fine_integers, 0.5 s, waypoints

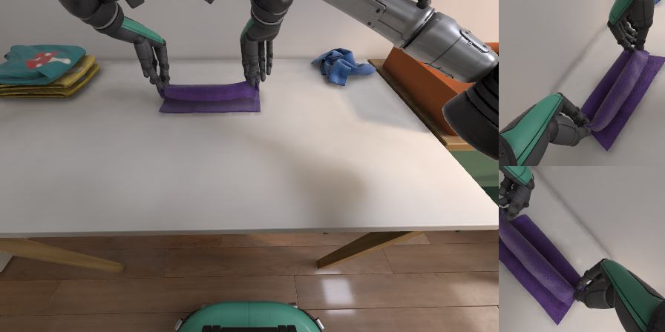R 685 -9 857, -11 -4 -99, 96 26 -12, 0, tips 18 40 126, 22 57 127, 2 47 126, -13 47 121, -28 49 109. L 671 215 856, -9 3 -100, -93 34 10, 0, tips 17 -37 125, 23 -53 126, 7 -51 127, -13 -47 122, -28 -49 110. Base. Head 0 32. Camera 246 0 1085, 59 0 -81, 0 -100 0
68452,-851,85678,-18630,-24445,1551,0,1763,4030,12573,2220,5675,12685,210,4742,12580,-1278,4703,12119,-2760,4891,10924,67121,21523,85615,17598,-25243,-1148,0,1679,-3725,12542,2256,-5268,12641,689,-5079,12685,-1279,-4713,12152,-2763,-4932,10957,0,0,0,-14,5590

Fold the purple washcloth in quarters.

68313,-648,83686,-18290,-24778,1513,0,2014,7967,10527,1922,3375,11666,513,3752,12012,-1275,4688,12112,-2760,4886,10924,66915,21381,83471,17300,-25455,-1149,0,1989,-7644,10538,1838,-2904,11507,482,-3724,11930,-1279,-4707,12152,-2753,-4929,10957,-12,15,1,-7,5588
